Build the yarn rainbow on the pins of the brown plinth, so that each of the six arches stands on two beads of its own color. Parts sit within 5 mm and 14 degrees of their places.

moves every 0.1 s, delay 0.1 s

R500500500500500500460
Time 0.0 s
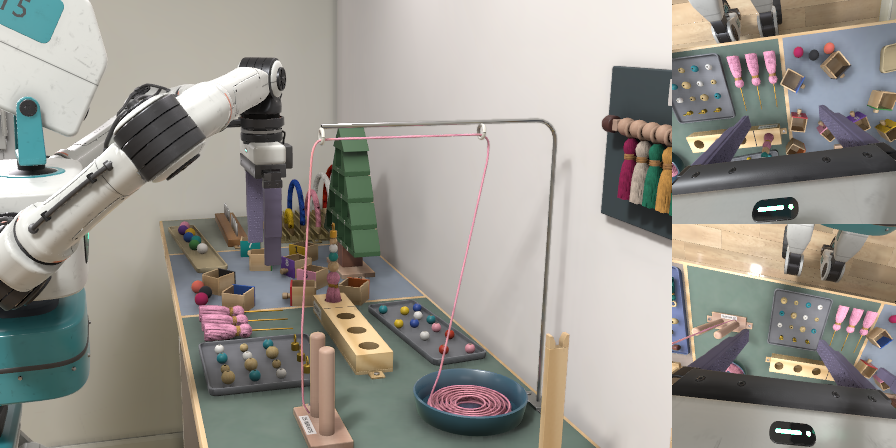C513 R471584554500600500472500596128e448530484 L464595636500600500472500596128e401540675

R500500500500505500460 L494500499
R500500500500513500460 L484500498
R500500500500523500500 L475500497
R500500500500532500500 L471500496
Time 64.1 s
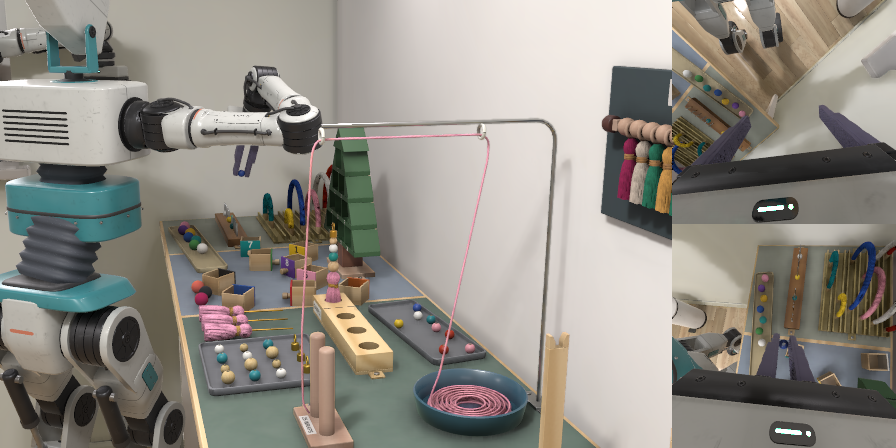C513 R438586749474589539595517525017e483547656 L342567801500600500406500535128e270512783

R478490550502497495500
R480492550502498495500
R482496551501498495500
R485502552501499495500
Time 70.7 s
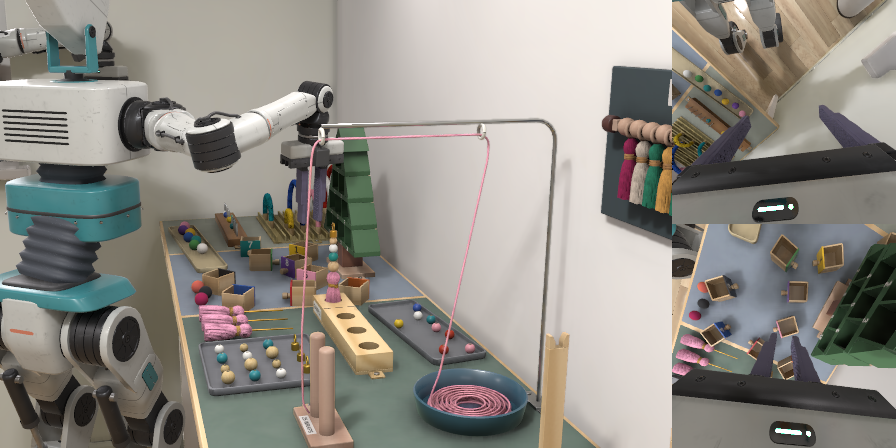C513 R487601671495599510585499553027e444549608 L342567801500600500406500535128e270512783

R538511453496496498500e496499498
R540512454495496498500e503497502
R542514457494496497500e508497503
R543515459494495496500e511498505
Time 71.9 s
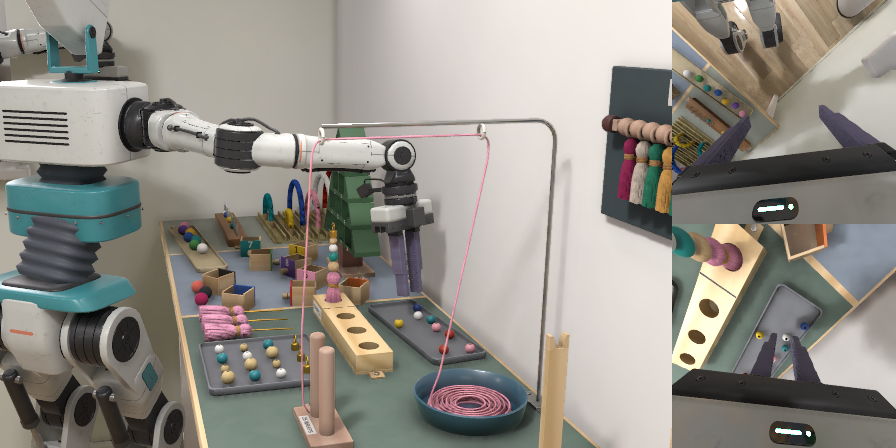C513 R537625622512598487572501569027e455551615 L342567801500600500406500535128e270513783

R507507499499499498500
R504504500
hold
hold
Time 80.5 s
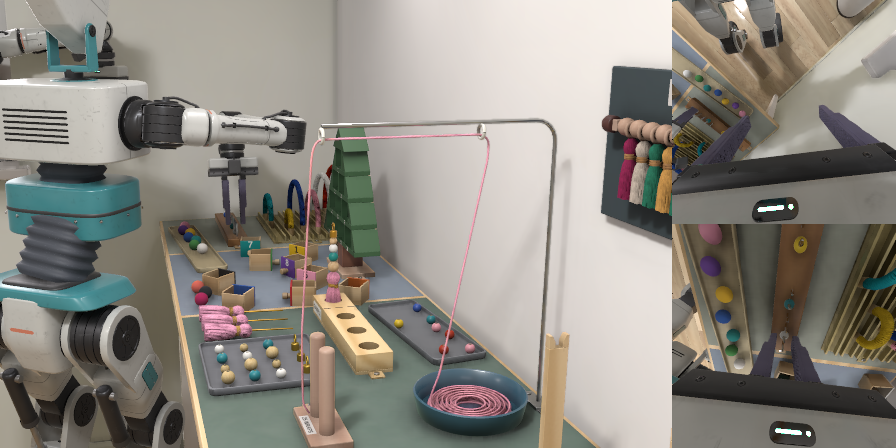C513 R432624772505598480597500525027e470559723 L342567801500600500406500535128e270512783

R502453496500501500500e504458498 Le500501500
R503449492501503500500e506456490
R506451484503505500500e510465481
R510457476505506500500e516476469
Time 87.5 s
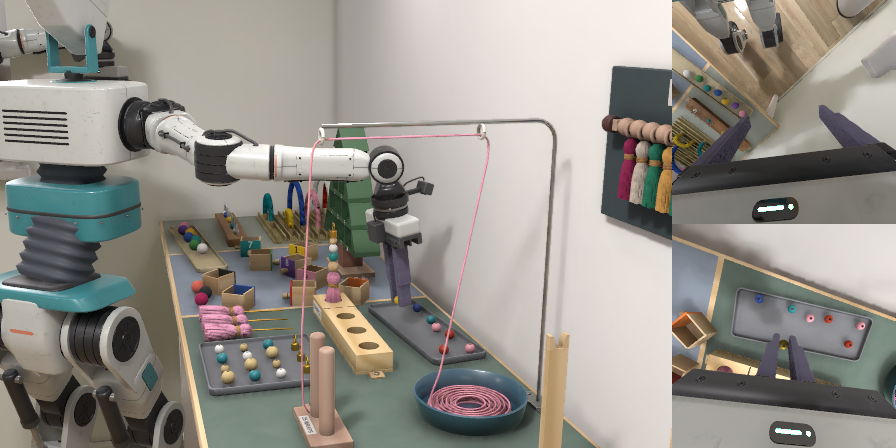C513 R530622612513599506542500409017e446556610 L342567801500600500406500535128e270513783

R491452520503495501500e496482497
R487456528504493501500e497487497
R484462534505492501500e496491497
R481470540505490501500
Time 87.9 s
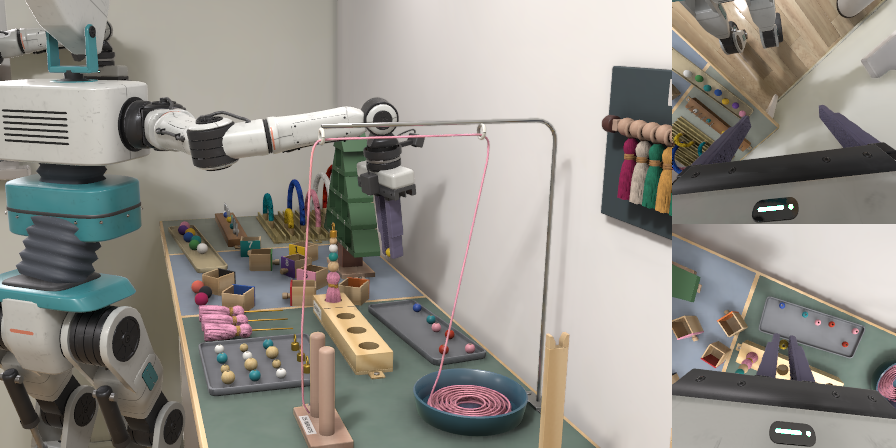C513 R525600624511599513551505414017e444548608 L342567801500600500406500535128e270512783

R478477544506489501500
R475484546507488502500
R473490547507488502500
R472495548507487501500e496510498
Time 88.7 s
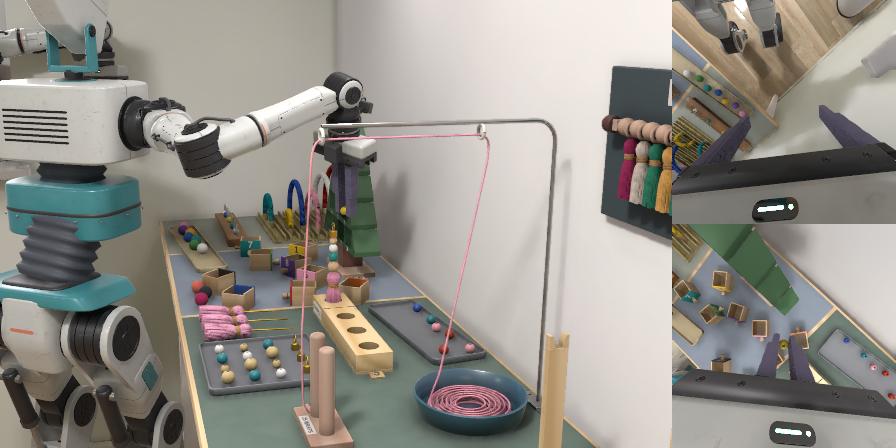C513 R503592662502595531577518438017e440552606 L342567801500600500406500535128e270512783

R470510547506488501500e504511503
R470511546505488501500e505511503
R470511545504488500500e506508503
R470511545504489500500e510507506
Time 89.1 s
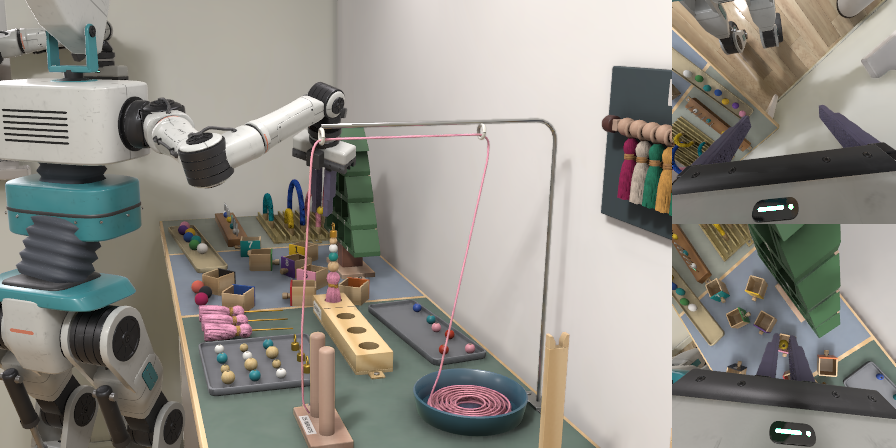C513 R490597683496593537586522455017e441556607 L342567801500600500406500535128e270512783

R470511544504489501500e514505508
R471510544504489500500e517503510
R471510544503489500500e521500512
R470509544502489500500e527497518
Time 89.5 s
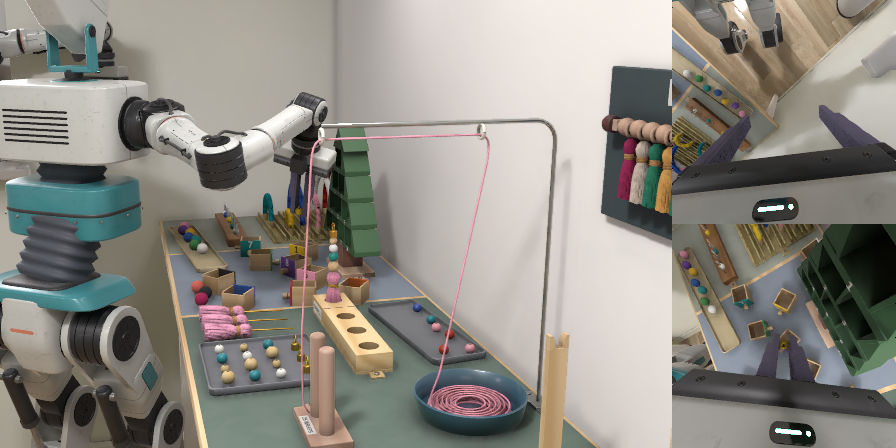C513 R475602705489591540593524473017e450558612 L342567801500600500406500535128e270512783

R470508544501490499500e530495521
R471506545501490499500e533494525
R471504545501490499500
R472502545500490498500
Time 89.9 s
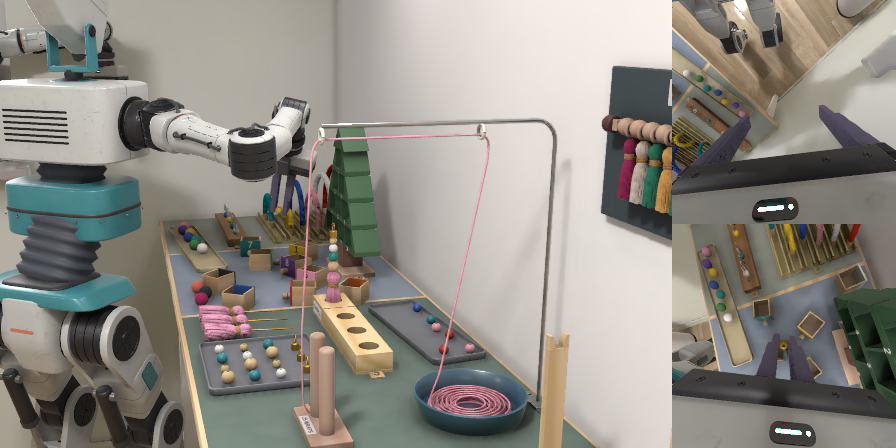C513 R464605722484591539596523486017e461556620 L342567801500600500406500535128e270512783

R473501545500490498500
R473499545499490497500
R474498545498491497500
R475496546498492496500
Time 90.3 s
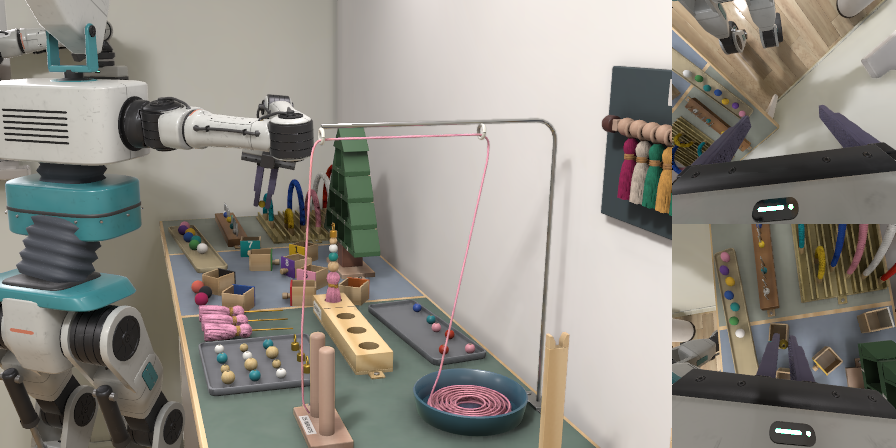C513 R452605742482592534598519501017e477550642 L342567801500600500406500535128e270512783

R475495546498492496500
R476496546497492495500
R477498546496492495500e502485573
R478502546496493494500
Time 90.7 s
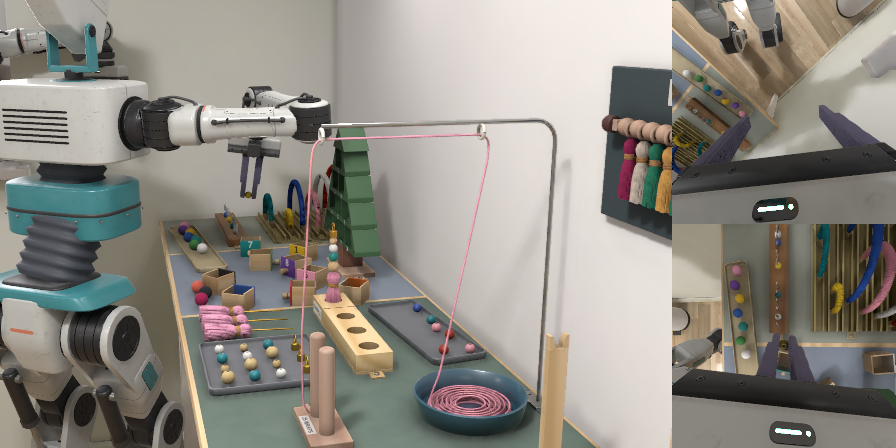C513 R440604765485595526598512513017e486543681 L342567801500600500406500535128e270512783

R479506546496494494500
R480515544495495494500
R482522542496495494500
R484528536497496495500
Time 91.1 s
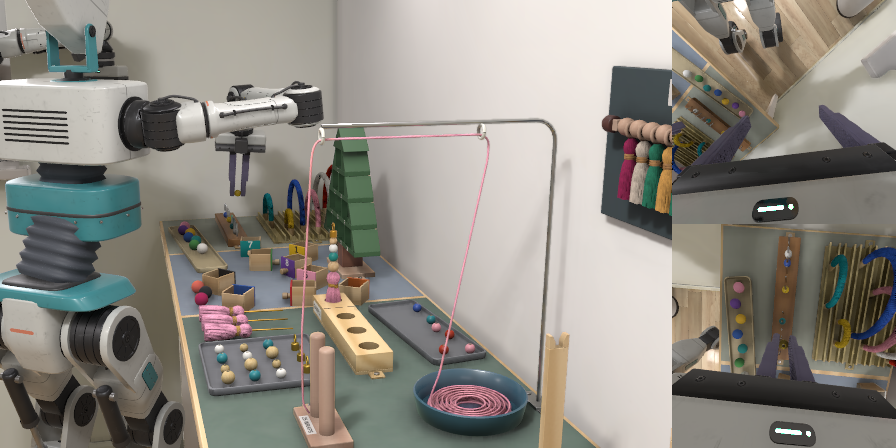C513 R432608782491598518598505520017e481541704 L342567801500600500406500535128e270512783

R487530530497497495500
R492525520498497497500
R496516512500498498500
R499507505
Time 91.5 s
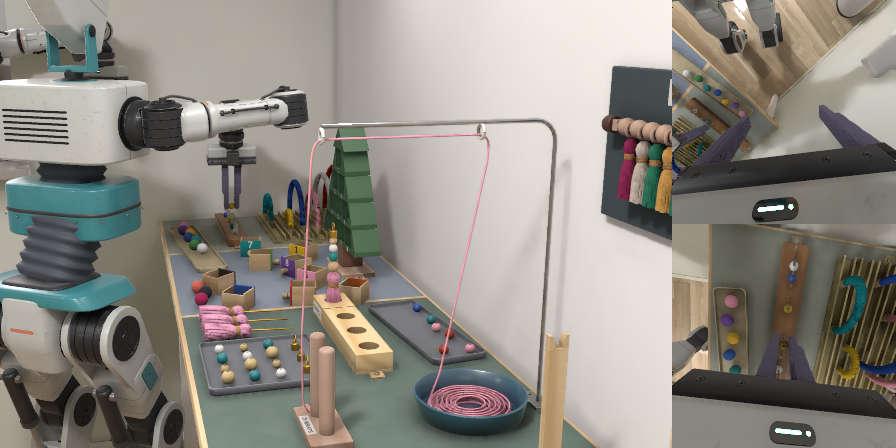C513 R427620794496599513597500525017e471545723 L342567801500600500406500535128e270512783

hold
R500501500
hold
hold
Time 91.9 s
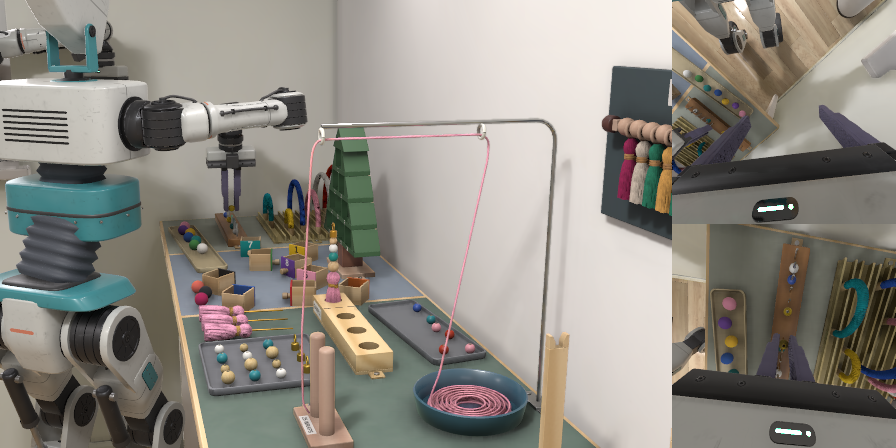C513 R427621794497599514597500525017e471545723 L342567801500600500406500535128e270512783

R500504500
R500508500
R500510500
R500510500
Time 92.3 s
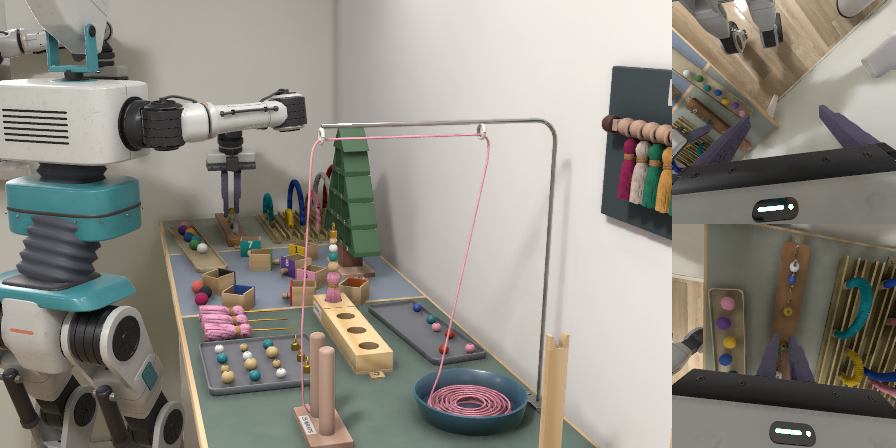C513 R427623794497599514597500525017e471546723 L342567801500600500406500535128e270512783

R500514500
R500517500
R500516500
R500512500500500500510
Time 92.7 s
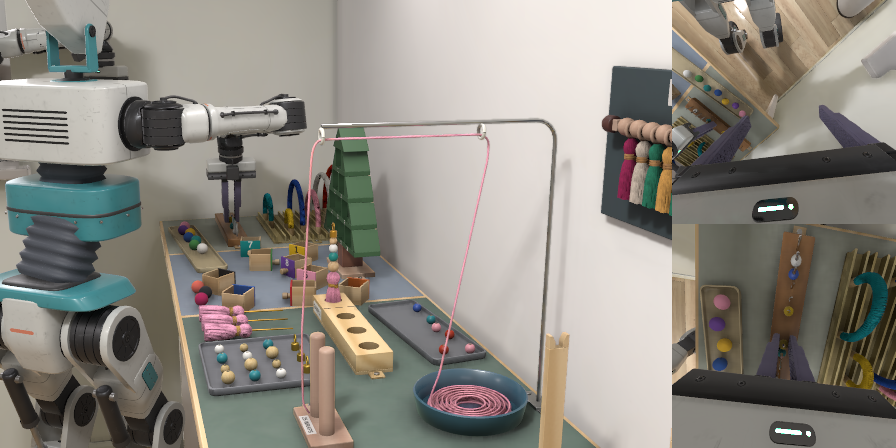C513 R427629794497599514597500525017e471549724 L342567801500600500406500535128e270512783

R500506500
hold
R500500500
Re499495502
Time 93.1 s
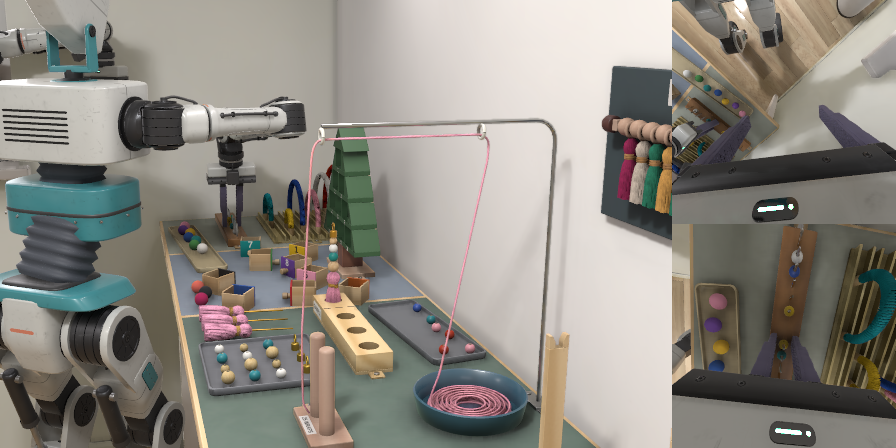C513 R427632794497599514597500525027e470550724 L342567801500600500406500535128e270512783

hold
hold
hold
R500486500
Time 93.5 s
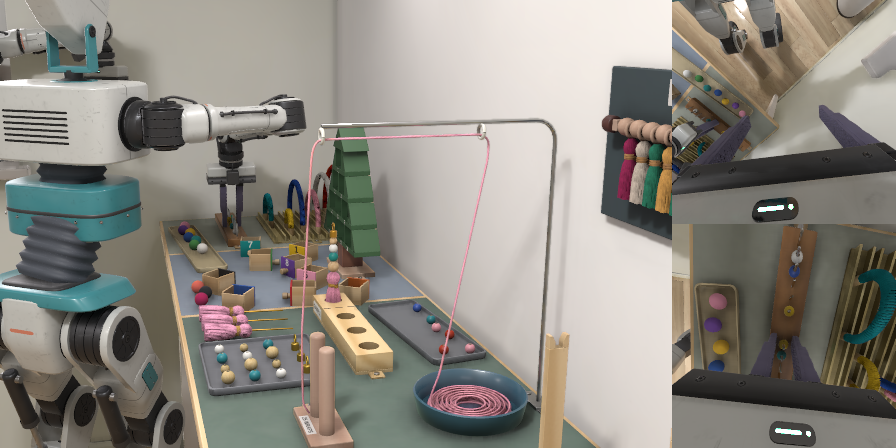C513 R427632794497599514597500525027e470549724 L342567801500600500406500535128e270513783

R500472500
R501462498
R502458494500501500500
R506455486501503501500
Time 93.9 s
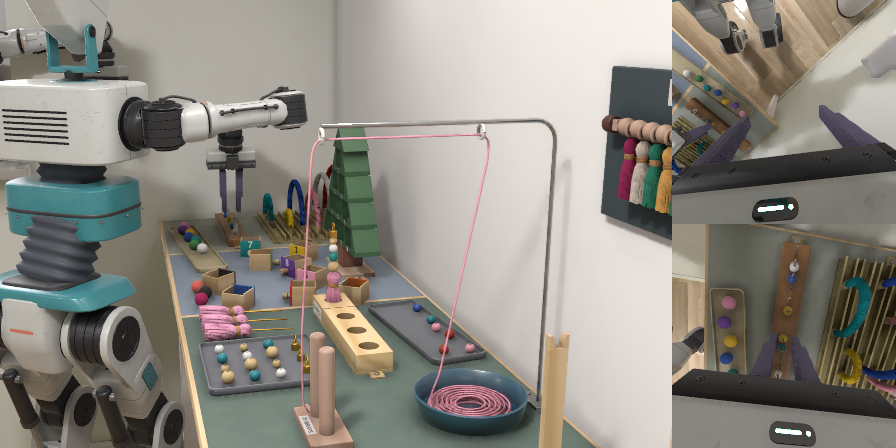C513 R427619794497599514597500525027e471544723 L342567801500600500406500535128e270513783

R510456476501504501500
R514462467501506501500
R516469460502507502500
R519476455502508503500
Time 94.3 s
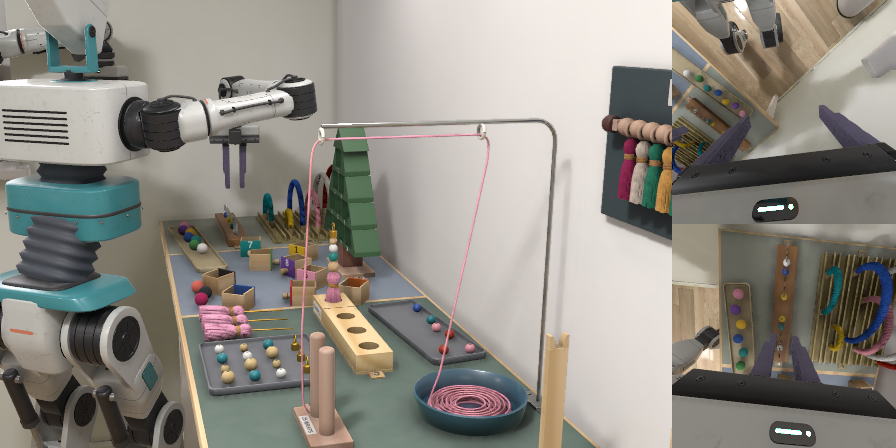C513 R432601782496598517598501517027e477537712 L342567801500600500406500535128e270513783

R521481453501508503500
R521486452501508502500
R522489452501509502500
R524492451501509503500
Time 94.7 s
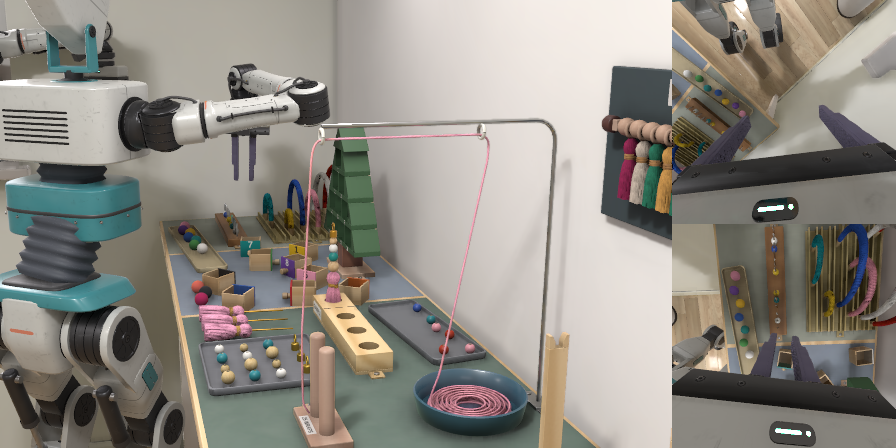C513 R442592759495597522600504503027e485539682 L342567801500600500406500535128e270513783

R524494451500508503500
R525496451500508503500
R526497452500508503500
R527499452500508503500
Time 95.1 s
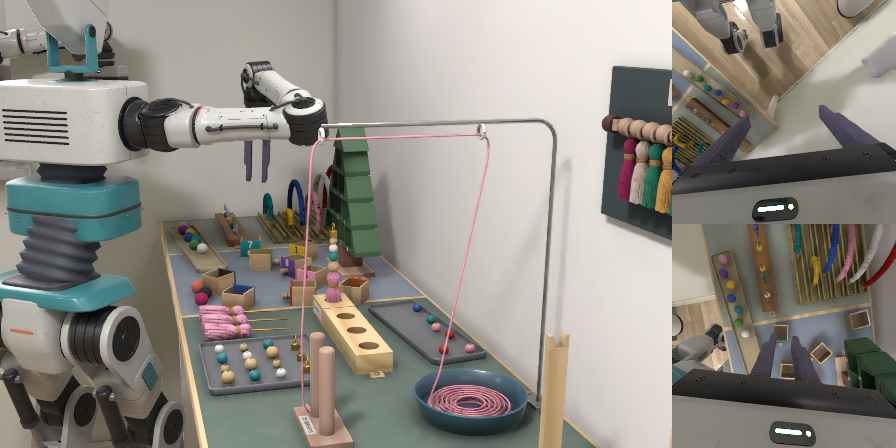C513 R451590740493597524599509493027e484545661 L342567801500600500406500535128e270513783

R528500452500509503500e476526446
R529501452499509503500e473525451
R530502453499508503500e471523458
R531503454499508504500e469516461
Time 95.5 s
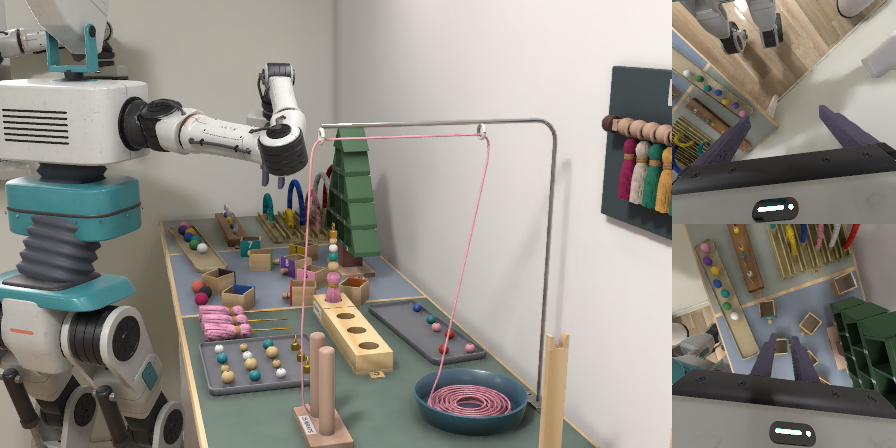C513 R465590717492596526597514479027e470558631 L342567801500600500406500535128e270512783

R532503455499508504500e468504463
R533503455499508503500e467490465
R534504456499508502500e469482470
R535504457498508502500e476483479
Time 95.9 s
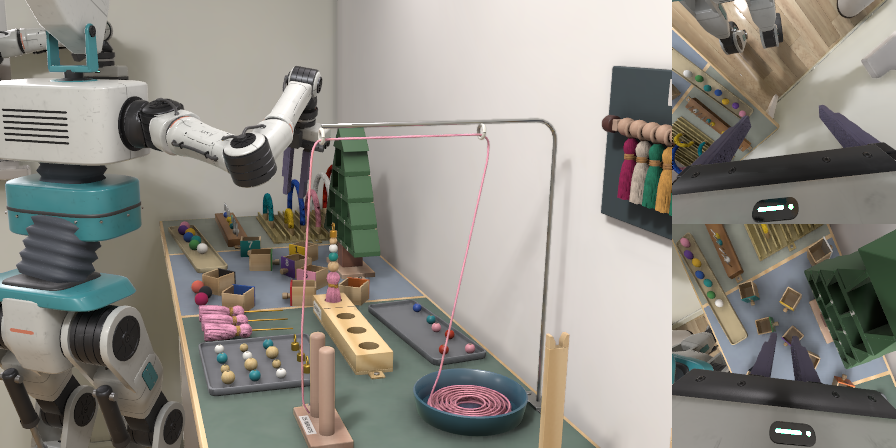C513 R477591699490596527593519469027e459558619 L342567801500600500406500535128e270512783

R535504457499508502500e481489486
R536505458499509502500e485486489
R537505459499509502500e488487491
R537505460499509501500e494494496
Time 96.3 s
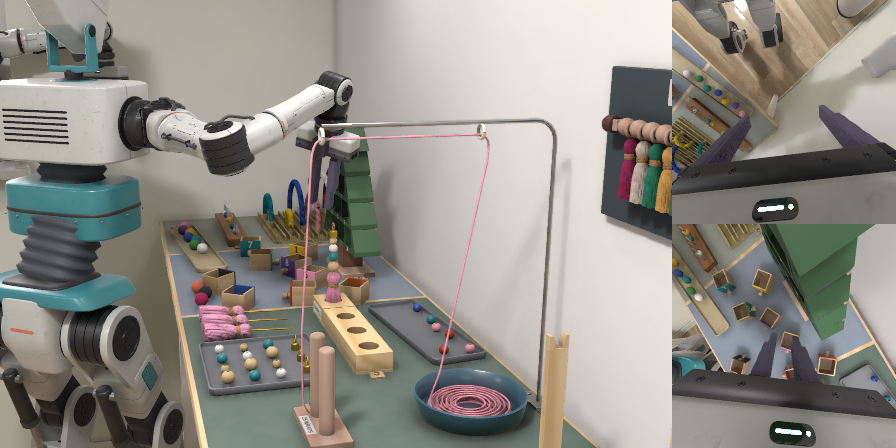C513 R493593681489596527587522457027e450551612 L342567801500600500406500535128e270512783

R538507460499509500500e497498498
R539509460500510499500e500499500
R539509461500511498500e503502502
R538511461500512497500
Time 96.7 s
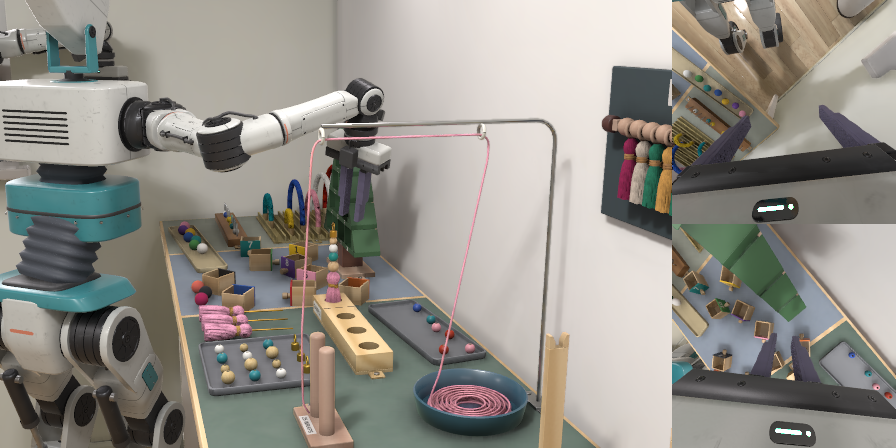C513 R511596661494595530579523443027e449550611 L342567801500600500406500535128e270512783

R538514461500513496500
R538517461500514493500
R537520461500514491500
R535523462501515490500e493513497
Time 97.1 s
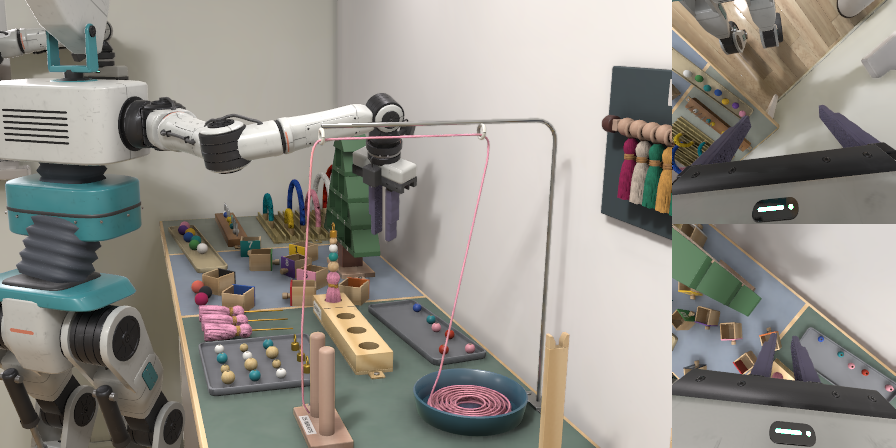C513 R526602645505595531569519430027e449550611 L342567801500600500406500535128e270512783

R533526462500515488500e491518496
R530530463500515487500e487521495
R527533465500515487500e486524496
R523534468499513487500
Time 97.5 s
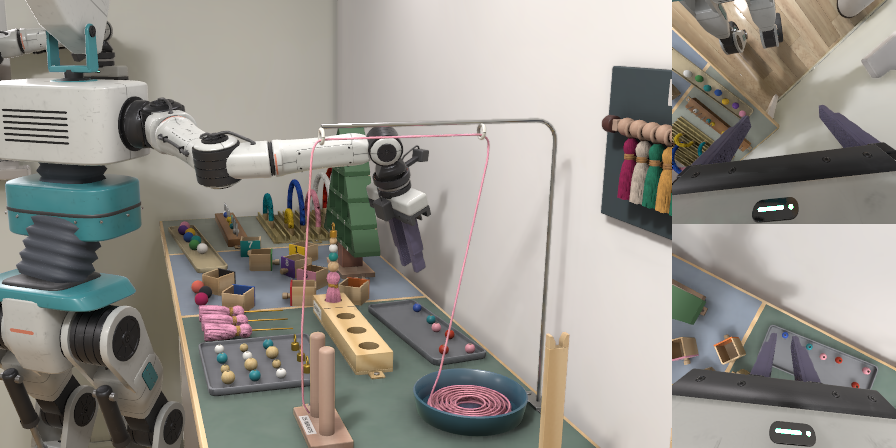C513 R539614628528592528554509417027e446557610 L342567801500600500406500535128e270512783

R519531473499511489500
R513522482499508492500
R508513490499504495500
R504507496499502497500
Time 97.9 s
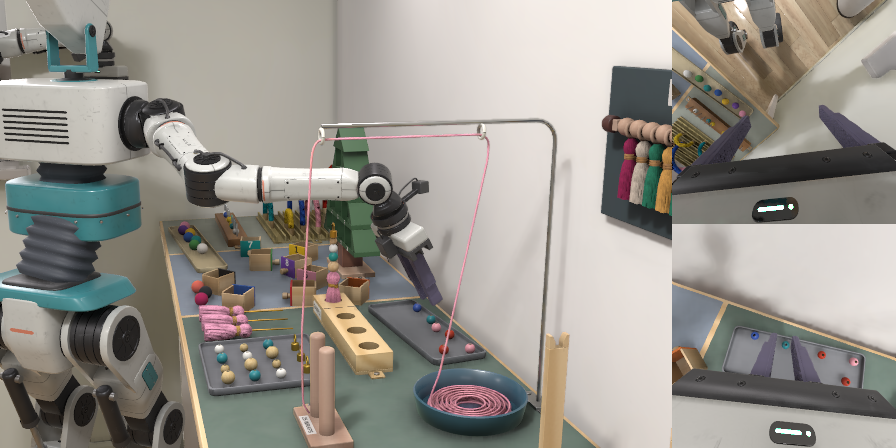C513 R546626617544587522543501410027e442565609 L342567801500600500406500535128e270512783

R502504498
hold
hold
R500500500
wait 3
R500510500
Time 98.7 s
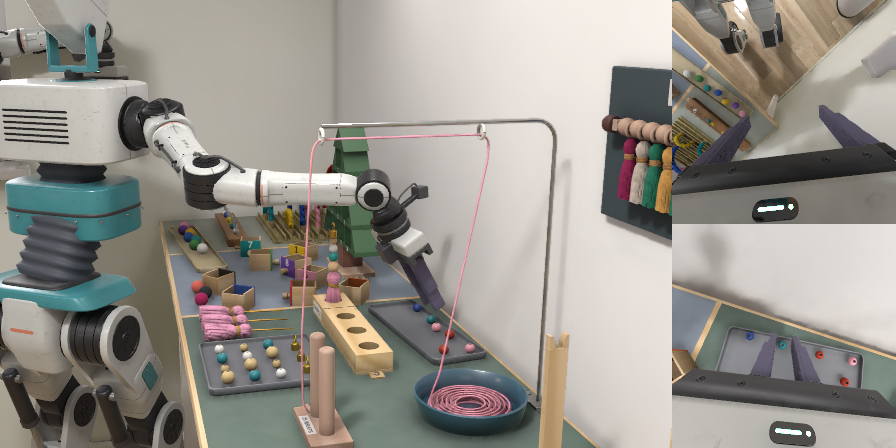C513 R547627616545587521542500409027e441567609 L342567801500600500406500535128e270512783

R500520500
R500520500
R500514500
R500507500
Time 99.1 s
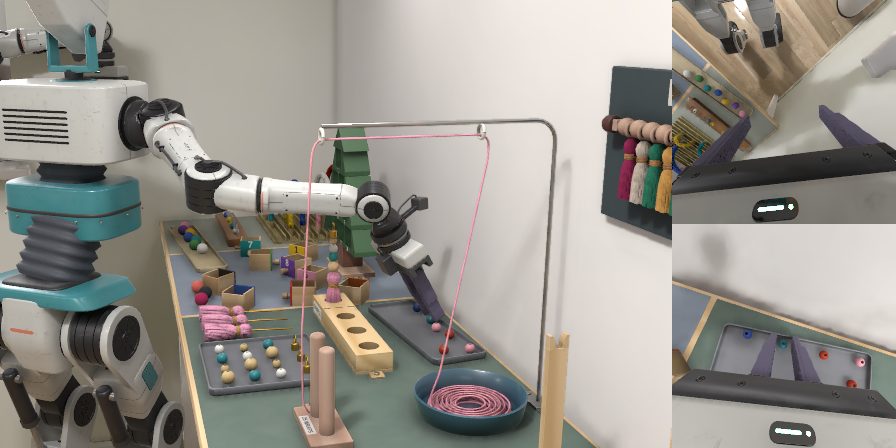C513 R547633616545587521542500409027e442569610 L342567801500600500406500535128e270512783

hold
hold
R500500500500500500485
hold
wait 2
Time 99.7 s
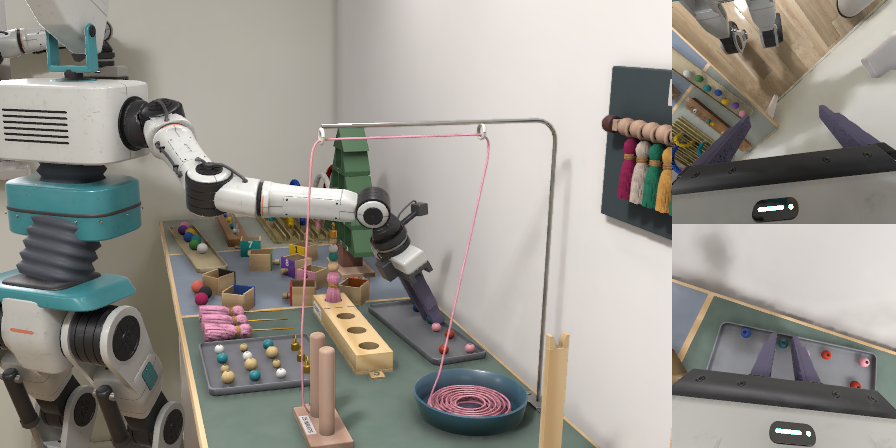C513 R547635616545587521542500409023e442570611 L342567801500600500406500535128e270512783

hold
hold
R500500500500500500494
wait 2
R500485500
R500469501e498490496
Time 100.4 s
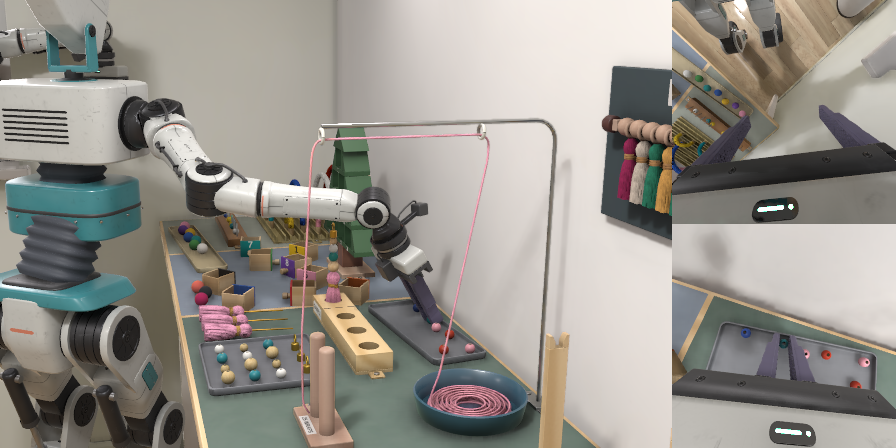C513 R547633616546587521542500409017e441569610 L342567801500600500406500535128e270512783

R497457505500499501500
R495451509501498502500
R492450515501495504500
R489452522502493505500
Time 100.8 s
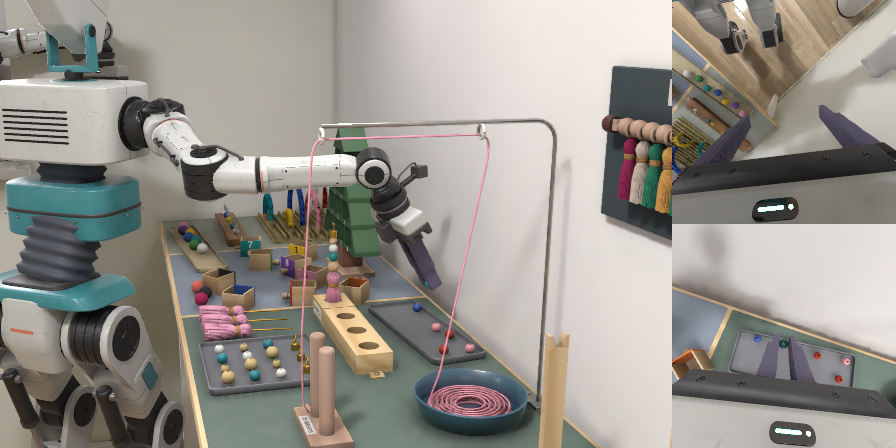C513 R545615619543587522543501410017e441563608 L342567801500600500406500535128e270512783

R483457530502491506500e505482500
R478463534502489507500
R473470538503487507500
R469477542503486507500
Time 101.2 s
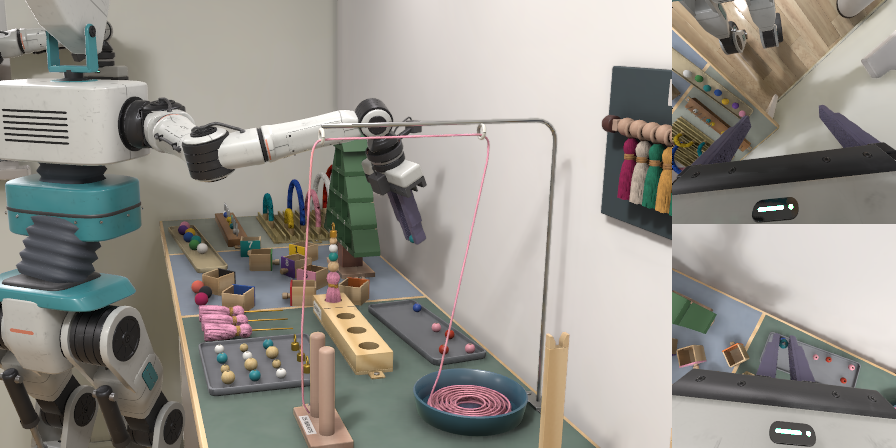C513 R535595635529590531558509419017e443552608 L342567801500600500406500535128e270512783

R466484543503485506500
R464490544503485506500e500502500
R463495544503485505500
R463500544504486505500
